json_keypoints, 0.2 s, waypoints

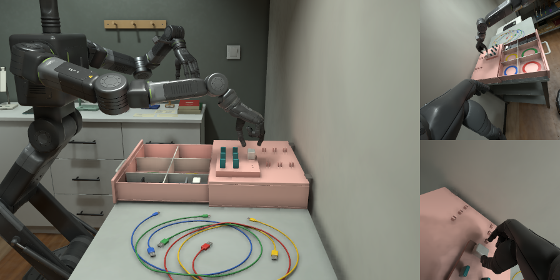R 727 -248 957, 7 0 -100, 100 -1 7, 20, tips 15 23 125, 15 71 125, 7 44 74, -10 40 66, -22 39 60. L 457 214 1085, 0 0 -100, -57 82 0, 96, tips 15 12 123, 21 -106 124, 4 -106 125, -13 -107 122, -28 -104 102. Base. Camera 641 -1363 1324, -4 95 -31, 100 4 0
{"right": {"points": [718.4, -248.2, 1076.8, 706.9, -248.1, 955.7, 746.7, -248.3, 958.5], "thumb": [15.2, 22.6, 124.6], "index": [15.1, 71.2, 125.4], "middle": [6.6, 43.8, 73.6], "ring": [-10.0, 39.9, 66.0], "little": [-21.7, 38.7, 59.9]}, "left": {"points": [457.1, 214.6, 1205.3, 424.2, 262.0, 1085.2, 490.3, 166.7, 1085.4], "thumb": [15.0, 12.0, 123.1], "index": [21.1, -105.7, 124.2], "middle": [4.0, -106.2, 125.3], "ring": [-12.6, -106.9, 121.5], "little": [-28.2, -104.4, 102.2]}, "base": [0.0, 0.0, 0.000]}

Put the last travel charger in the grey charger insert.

{"right": {"points": [719.8, -248.7, 1060.2, 708.0, -248.6, 939.0, 748.5, -248.8, 941.9], "thumb": [15.0, 22.1, 124.6], "index": [14.9, 70.6, 125.4], "middle": [6.5, 43.9, 73.4], "ring": [-10.1, 40.0, 65.9], "little": [-21.5, 39.7, 58.7]}, "left": {"points": [457.5, 214.9, 1204.9, 424.6, 262.4, 1084.8, 490.9, 167.2, 1085.0]}, "base": [0.0, 0.2, 0.000]}
